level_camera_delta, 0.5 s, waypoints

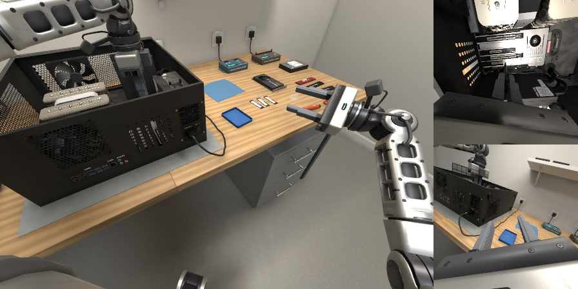R 213 243 409, -83 0 55, 48 -51 72, 50. L -215 254 461, 0 100 0, -21 0 98, 8. Camera 410, 0 71 70, 100 0 0

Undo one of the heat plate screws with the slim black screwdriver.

R500500501500500500500 L500491502500562500492
